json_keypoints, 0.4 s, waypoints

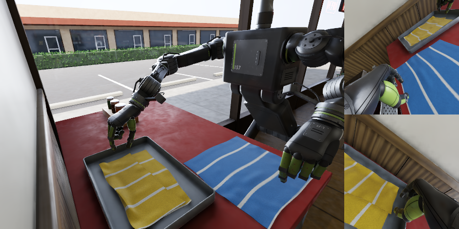R 688 -6 848, 20 10 -97, 97 8 21, 17, tips 15 24 125, 15 69 126, 7 44 74, -10 40 66, -22 39 59. L 391 367 857, 0 -9 -100, -100 -6 1, 17, tips 15 -24 124, 15 -69 125, 7 -44 75, -10 -41 66, -21 -39 60. Base. Camera 793 508 1158, -47 -79 -38, -85 52 -4
{"right": {"points": [664.0, -18.2, 964.7, 669.7, -7.5, 843.9, 706.1, -4.3, 851.7], "thumb": [15.3, 24.1, 124.8], "index": [15.1, 69.5, 125.7], "middle": [6.7, 43.6, 74.2], "ring": [-10.0, 39.9, 65.8], "little": [-21.6, 38.7, 59.2]}, "left": {"points": [391.8, 377.9, 976.8, 372.8, 365.6, 857.5, 410.1, 368.0, 857.2], "thumb": [15.0, -24.3, 124.2], "index": [15.4, -69.4, 125.0], "middle": [6.6, -43.7, 74.6], "ring": [-9.6, -40.6, 65.6], "little": [-21.0, -38.8, 59.7]}, "base": [0.0, 0.0, 0.000]}

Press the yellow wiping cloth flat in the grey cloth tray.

{"right": {"points": [665.0, -17.6, 946.7, 670.9, -6.8, 825.9, 707.0, -3.7, 833.7], "thumb": [15.3, 24.2, 124.8], "index": [15.6, 69.0, 125.5], "middle": [6.6, 43.7, 74.3], "little": [-20.7, 38.9, 58.5]}, "left": {"points": [392.0, 378.0, 976.7, 373.3, 365.7, 857.4, 410.2, 368.0, 857.1], "thumb": [15.0, -24.4, 124.2], "index": [15.5, -69.4, 124.8], "middle": [6.5, -43.0, 74.1], "ring": [-9.7, -40.9, 64.9], "little": [-20.7, -38.7, 59.7]}}
